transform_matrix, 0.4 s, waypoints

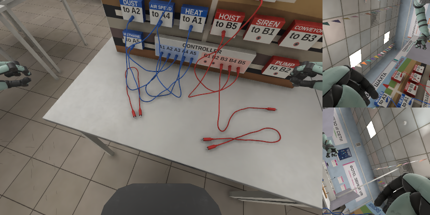R 413 -305 261, 54 68 -50, -4 61 79, 7, tips 15 26 91, 15 53 92, 5 36 62. L 413 307 261, 54 -67 -51, 3 62 -79, 6, tips 15 -26 90, 15 -53 92, 6 -36 62. Base. Head 0 46. Camera 176 0 502, 52 0 -85, 0 -100 0
right matrix: -0.843 -0.041 0.537 0.413 0.403 0.614 0.679 -0.305 -0.358 0.788 -0.501 0.261; gripper: 0.007; thumb: 0.015 0.026 0.091; index: 0.015 0.053 0.092; middle: 0.005 0.036 0.062
left matrix: -0.840 0.034 0.541 0.413 -0.407 0.618 -0.672 0.307 -0.357 -0.785 -0.506 0.261; gripper: 0.006; thumb: 0.015 -0.026 0.090; index: 0.015 -0.053 0.092; middle: 0.006 -0.036 0.062
base: 0.000 0.000 0.000
head: -0.001 0.810

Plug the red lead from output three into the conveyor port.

right matrix: -0.806 0.014 0.592 0.416 0.455 0.655 0.603 -0.313 -0.380 0.755 -0.535 0.255; index: 0.015 0.054 0.091; middle: 0.005 0.037 0.063
left gripper: 0.007; thumb: 0.015 -0.025 0.091
head: 0.001 0.810
